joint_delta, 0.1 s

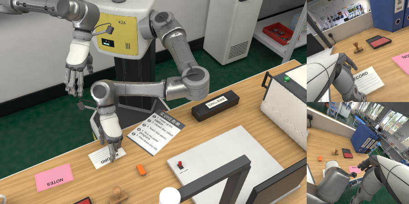R joints 117 38 -74 88 -96 89 -104, 571 67 266, 0 0 -100, 100 0 0, 104, tips 9 -10 133, 25 112 135, 7 113 135, -11 113 131. L joints 76 51 -76 117 48 -100 134, 674 162 29, 18 -15 -97, -65 -76 -1, 51, tips 11 -5 134, 16 -97 135, 7 -47 80, -11 -44 71. Torso joints 539. Camera 1250 512 957, -67 -19 -71, -28 96 0

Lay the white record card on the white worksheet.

L494496496497492503502501t500501500i500500500m500500500r500500500
